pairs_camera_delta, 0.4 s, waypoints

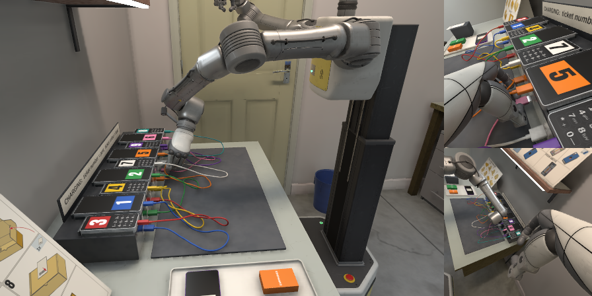R 23 -562 1158, 13 95 30, -71 29 -64, 12, tips 16 31 122, 18 71 124, 7 47 80, -11 44 71. L -184 76 949, -38 85 35, -13 -43 89, 2, tips 18 -38 122, 20 -64 124, 7 -49 68, -12 -47 60. Base. Camera 487, 0 -91 -41

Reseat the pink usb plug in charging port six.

R: grip=-1 thumb thumb_x=+0 thumb_y=-1 thumb_z=+0 index index_x=+0 index_y=+0 index_z=+0 middle middle_x=+0 middle_y=+0 middle_z=+0 ring ring_x=+0 ring_y=+0 ring_z=+0 | L: position x=-7 y=-1 z=-1 rotation rx=+0.0 ry=+0.0 rz=+0.1 grip=-2 thumb thumb_x=+3 thumb_y=-24 thumb_z=-11 index index_x=+3 index_y=+23 index_z=-14 middle middle_x=+0 middle_y=+0 middle_z=+0 ring ring_x=+0 ring_y=+0 ring_z=+0 | base forward=+0 left=+0 turn_left=+0.0
